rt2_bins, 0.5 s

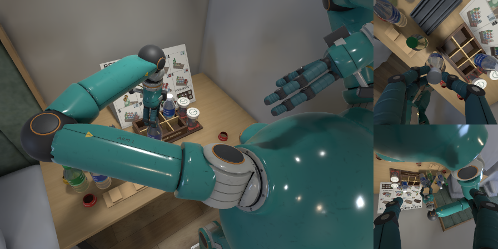R 107 92 525, 32 54 -78, -59 76 28, 126, tips 0 -75 146, 12 74 147, -12 74 147. L 373 276 237, 1 0 -100, 81 -58 1, 20, tips 0 18 144, 12 -18 146, -12 -20 146. Base. Camera -110 411 775, 58 -32 -75, -39 -92 9

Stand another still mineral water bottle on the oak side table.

0 128 128 128 128 128 128 0 128 128 128 128 128 128 128 128 128 112 133 77 128 128 128 245 128 128 128 128 128 128 128 128 128 128 128 128
